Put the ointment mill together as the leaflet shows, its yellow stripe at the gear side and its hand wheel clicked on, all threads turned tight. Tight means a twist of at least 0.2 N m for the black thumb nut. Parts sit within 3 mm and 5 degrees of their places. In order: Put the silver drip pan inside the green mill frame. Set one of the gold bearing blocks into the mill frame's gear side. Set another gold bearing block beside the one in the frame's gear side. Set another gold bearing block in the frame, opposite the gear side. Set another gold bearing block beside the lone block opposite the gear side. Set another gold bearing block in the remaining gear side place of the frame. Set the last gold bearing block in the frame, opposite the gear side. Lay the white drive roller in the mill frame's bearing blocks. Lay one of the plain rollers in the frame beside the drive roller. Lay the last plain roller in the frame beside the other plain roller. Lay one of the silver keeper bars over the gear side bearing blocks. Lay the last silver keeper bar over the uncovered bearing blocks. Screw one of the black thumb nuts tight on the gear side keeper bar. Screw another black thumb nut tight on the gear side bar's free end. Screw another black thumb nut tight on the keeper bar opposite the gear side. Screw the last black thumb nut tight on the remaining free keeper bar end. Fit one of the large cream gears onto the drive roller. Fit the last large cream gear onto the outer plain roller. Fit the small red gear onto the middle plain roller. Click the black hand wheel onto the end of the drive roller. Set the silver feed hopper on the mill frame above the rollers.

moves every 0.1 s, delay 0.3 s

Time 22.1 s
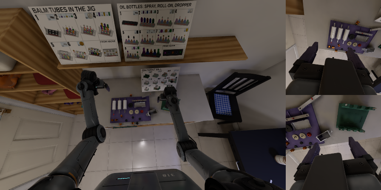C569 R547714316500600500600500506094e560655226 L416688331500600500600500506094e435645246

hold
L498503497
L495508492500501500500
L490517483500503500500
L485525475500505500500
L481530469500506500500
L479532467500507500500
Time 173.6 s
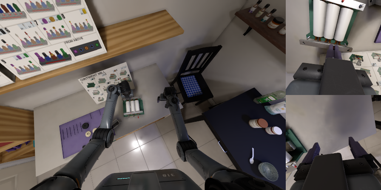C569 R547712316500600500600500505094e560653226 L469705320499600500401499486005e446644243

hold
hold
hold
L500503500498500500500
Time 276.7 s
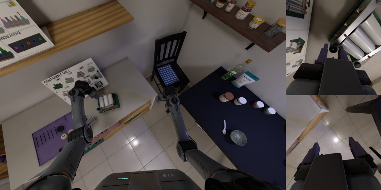C569 R547709315500600500600500506094e560650225 L393706325501600499580499440035e419638242

L500500500500442501500
L500500500500442501500
L500500500500442500500
L500500501500442500500
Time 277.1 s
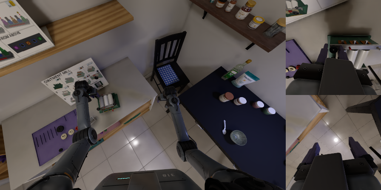C569 R547709315500600500600500506094e560650225 L393706325501600500597499524035e424640241

L499500501500442500500
L500500500500442500500
L500500500500442500500
L500500500499442501500
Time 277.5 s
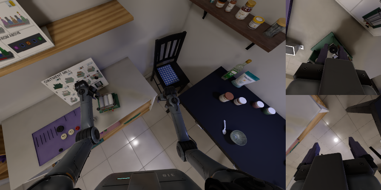C569 R547709315500600500600500506094e560650225 L393706325501600500542499591035e427640242

L500499500499442500500
L500499500500446500492
L500500500500467501500
L500500500499489501500
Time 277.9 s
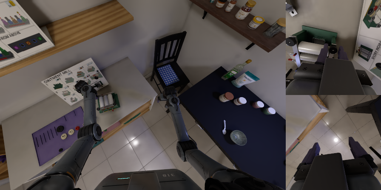C569 R547709314500600500600500506094e560650225 L393706325500600501456500590035e430637247

hold
L499500500500500500500
L500500500500500500492
hold
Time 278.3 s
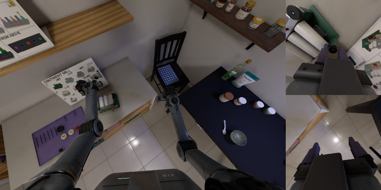C569 R547709315500600500600500506094e560650225 L393706325500600500417499556034e432634252

hold
L499500500501505500500
L499500500500525500492
L499500500500547500500
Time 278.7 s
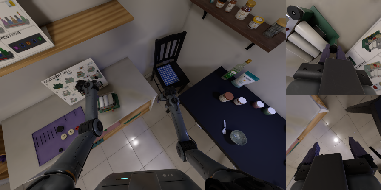C569 R547709315500600500600500506094e560650225 L393706325500600500417500556025e432634252

L500500500500557500500
L500500500500559500500
L500500500500559500500
L500500500500559500500
